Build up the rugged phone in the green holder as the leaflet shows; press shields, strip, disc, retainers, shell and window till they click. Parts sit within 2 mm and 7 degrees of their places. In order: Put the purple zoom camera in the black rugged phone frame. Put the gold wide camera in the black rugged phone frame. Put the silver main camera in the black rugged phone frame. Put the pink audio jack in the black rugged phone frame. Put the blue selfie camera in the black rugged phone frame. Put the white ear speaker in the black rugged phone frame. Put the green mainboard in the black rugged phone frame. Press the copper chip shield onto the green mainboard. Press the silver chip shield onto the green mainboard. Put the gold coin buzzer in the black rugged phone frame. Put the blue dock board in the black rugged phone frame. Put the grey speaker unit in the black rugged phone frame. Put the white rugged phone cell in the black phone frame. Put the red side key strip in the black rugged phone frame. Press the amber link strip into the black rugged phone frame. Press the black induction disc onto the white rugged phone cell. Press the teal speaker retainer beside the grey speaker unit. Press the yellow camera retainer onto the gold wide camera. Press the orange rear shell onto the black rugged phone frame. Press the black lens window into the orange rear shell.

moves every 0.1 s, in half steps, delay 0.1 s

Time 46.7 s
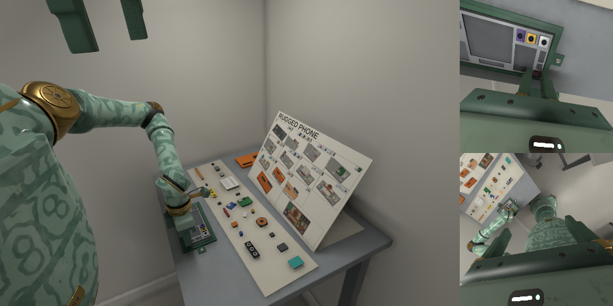C530 R473509316499600500495499400110e443479255 L459650372500600500540500408018e431570434

L519464505
L540462510
L560464511502498500500
L581478511502496500500
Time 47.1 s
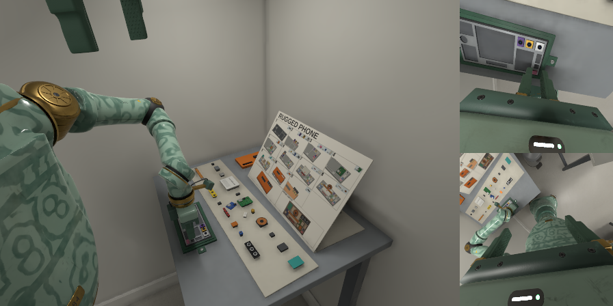C530 R472509316499600499495499400110e443479255 L466642373500600500541500409018e434567434

L595492511500496500500
L601498512500496500500
L598498515
L583496513500498498500
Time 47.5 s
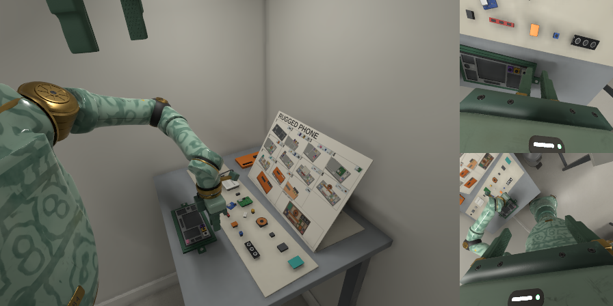C530 R473510316499600499495499400110e443479255 L487640376499600500543500410018e442568428

L566496510500498498500
L548500509
L531504505502498498500
L514502502
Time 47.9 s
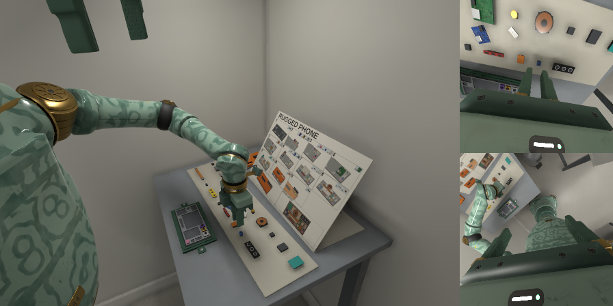C530 R473510316499600499495499400110e443479255 L500640378500600500545500410018e447569424

hold
L500500500500500500500
hold
hold
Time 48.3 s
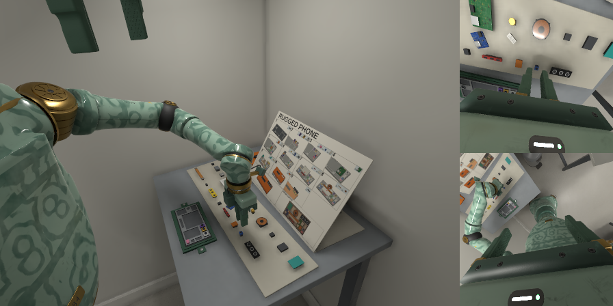C530 R473509316499600499495499400110e443479255 L501641378500600500545500411018e448569424

L495514497
L493528495500502500500
L495532497
L498528498
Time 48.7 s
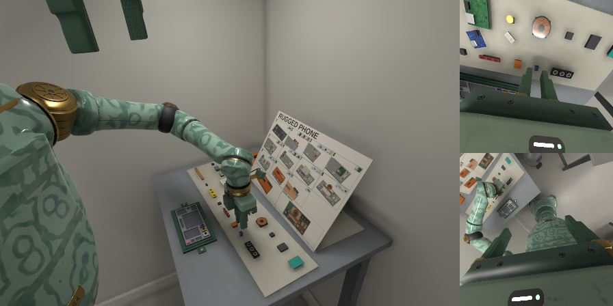C530 R473509316499600499495499400110e443479255 L500645378500600500544500410018e448572423

L500522498
L498518498
L498512498
L500506500
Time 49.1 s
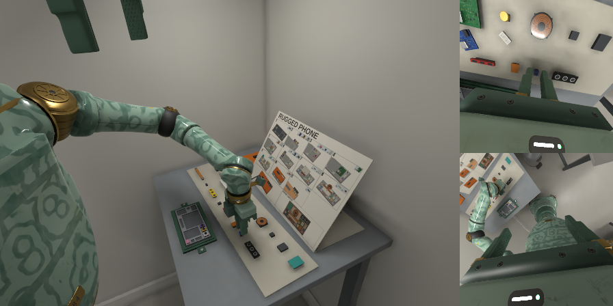C530 R473509316499600500495499400110e443479255 L500650377500600500544500410018e448574422

L500502500
hold
hold
L500498500500502500493
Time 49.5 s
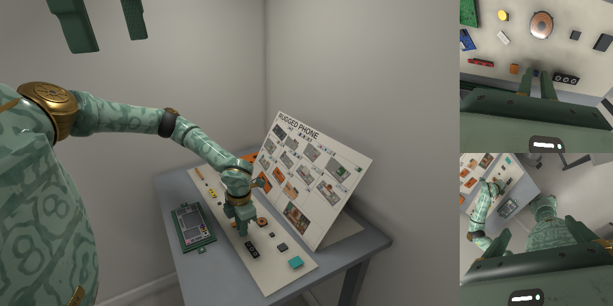C530 R473509316499600499495499400110e443479255 L500650377500600500544500410018e448574422

hold
L500500500500500500496
hold
hold
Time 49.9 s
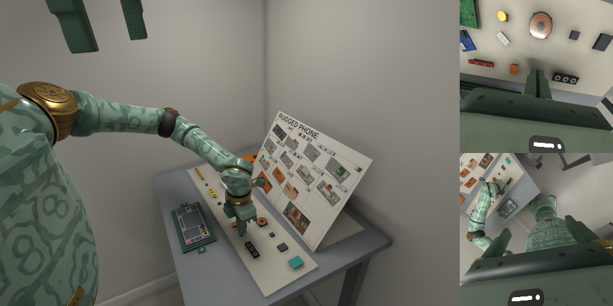C530 R473509316499600500495499400110e443479255 L501650377500600500544500410004e448574421

hold
L498496500
L498490500
L492480499
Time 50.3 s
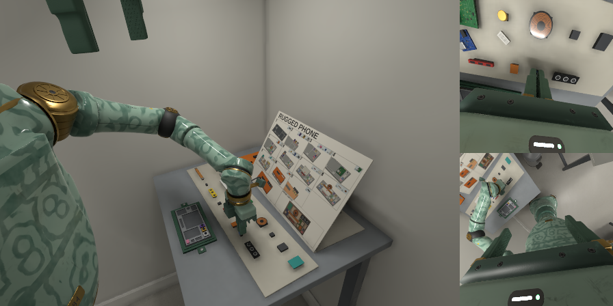C530 R473510316499600499495499400110e443479255 L500649377500600500544500410004e448573422

L481472497
L465470495
L446470494
L430474493500502500500
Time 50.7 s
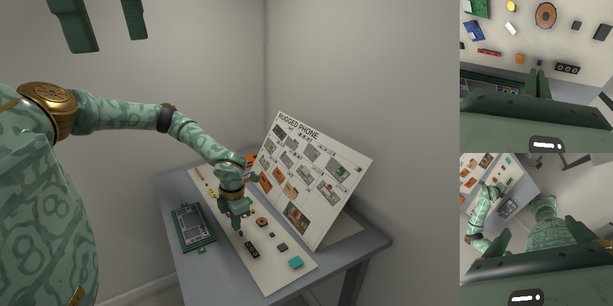C530 R473510316499600500495499400110e443479255 L493643376500600500544500410004e444570426

L418480493
L412492492500502500500e466482528
L409506490500504500500
L420516491
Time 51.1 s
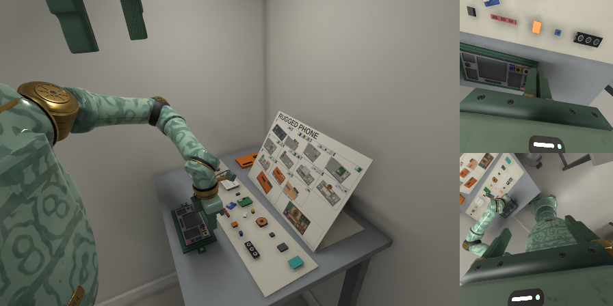C530 R473509316499600500495499400110e443479255 L474641375501600500542500409004e436567433

L436524492498502502500
L454526493
L471524495
L485516496
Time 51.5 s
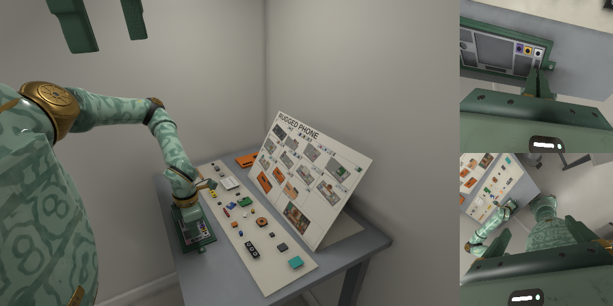C530 R473509316499600500495499400110e443479255 L464647373500600500541500409004e432569434

hold
hold
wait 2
L510488500500500500516
L525476502
